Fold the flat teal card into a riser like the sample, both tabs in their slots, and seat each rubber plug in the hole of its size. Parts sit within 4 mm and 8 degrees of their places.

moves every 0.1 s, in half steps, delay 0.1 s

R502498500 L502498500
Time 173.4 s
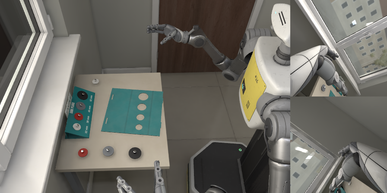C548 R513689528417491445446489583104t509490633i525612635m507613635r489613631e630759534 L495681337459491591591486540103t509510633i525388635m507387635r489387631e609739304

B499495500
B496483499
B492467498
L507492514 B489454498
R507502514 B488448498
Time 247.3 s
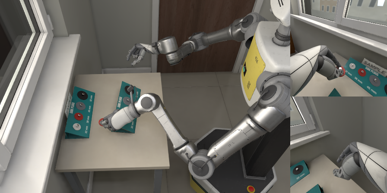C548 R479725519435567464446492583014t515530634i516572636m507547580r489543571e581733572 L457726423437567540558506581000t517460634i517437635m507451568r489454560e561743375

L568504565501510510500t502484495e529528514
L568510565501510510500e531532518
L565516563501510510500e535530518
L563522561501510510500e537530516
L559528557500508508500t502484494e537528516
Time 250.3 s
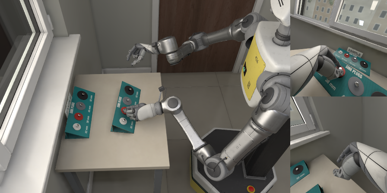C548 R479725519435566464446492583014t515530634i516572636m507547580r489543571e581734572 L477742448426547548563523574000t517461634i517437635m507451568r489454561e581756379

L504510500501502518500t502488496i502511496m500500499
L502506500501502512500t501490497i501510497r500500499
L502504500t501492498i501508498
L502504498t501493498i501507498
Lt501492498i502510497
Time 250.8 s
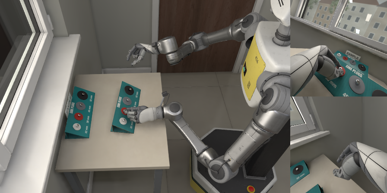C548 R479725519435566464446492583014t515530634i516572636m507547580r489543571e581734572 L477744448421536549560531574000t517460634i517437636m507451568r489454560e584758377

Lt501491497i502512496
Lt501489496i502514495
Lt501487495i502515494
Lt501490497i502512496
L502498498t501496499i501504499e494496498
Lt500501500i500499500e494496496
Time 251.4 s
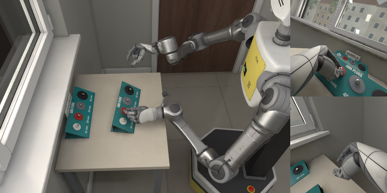C548 R479725519435566464446492583014t515530634i516572636m507547580r489543571e581734572 L477744448421536549560531574000t517460634i517437635m507451568r489454560e584758377

L502496498500500502500
Lt500501500i500499500
L502496500i500499500
L504494500t500503500i500497500
L506490500t499507500i499494500m500501503r500501503
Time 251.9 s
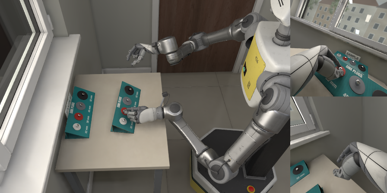C548 R479725519435566464446492583014t515530634i516572636m507547580r489543571e581734572 L477744448421536549560532574003t516462634i517435636m507451568r489454560e584757377

L512486497t498510500i499491500m500501505r500501506
L520476491t498509500m500501508r500501507
L525466481500500498500t499505500m500501506r500501506
L514460457500500492500m500499504r500501505e496488468
L496462434499500484500m500500502r500501503e485476453
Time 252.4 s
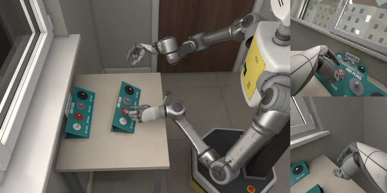C548 R479725519435566464446492583014t515530634i516572636m507547580r489543571e581734572 L481739446421537549560531574018t515473634i516425636m507453576r489455568e585757373

L479464411497500478500m500500502r500501502e477464437
L469466400497500474500m499500502e470454427
L466464394497500472500m499500502e466446424
L466464394497500472500m500500502e468438422
L466464394497500472500e468432424
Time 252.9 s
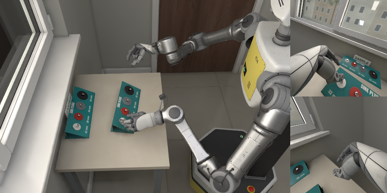C548 R479725519435566464445492583014t515530634i516572636m507547580r489543571e581734572 L476732424429551549565520573018t515474634i516425636m506453579r489457571e580748359

L467468398497500472500e472428429
L474474419497500478500
L483480445497500484500
L493488472
hold
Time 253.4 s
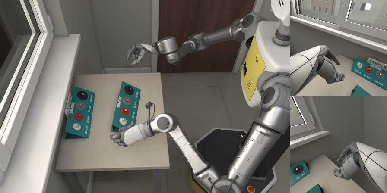C548 R479725519435567464446492583014t515530634i516572636m507547580r489543571e581733572 L469726402442565548569508572018t515474634i516425636m507453580r489457571e575733343

hold
hold
hold
L502500500
hold
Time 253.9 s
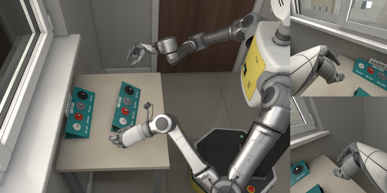C548 R479725519435567464446492583014t515530634i516572636m507547580r489543571e581733572 L468725401442566548569508572018t515474634i516425636m507453580r489457571e575732342

L502500502
hold
hold
hold
hold
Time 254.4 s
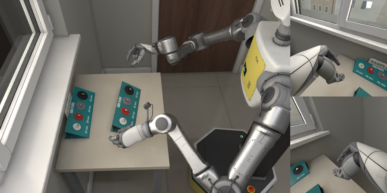C548 R479725519435567464446492583014t515530634i516572636m507547580r489543571e581733572 L468725401442566548569508572018t515474634i516425636m507453580r489457571e575733342

hold
hold
hold
hold
hold
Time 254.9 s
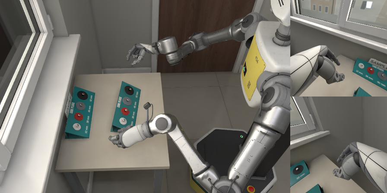C548 R479725519435567464446492583014t515530634i516572636m507547580r489543571e581733572 L468725401442566548569508572018t515474634i516425636m507453580r489457571e575733342

done
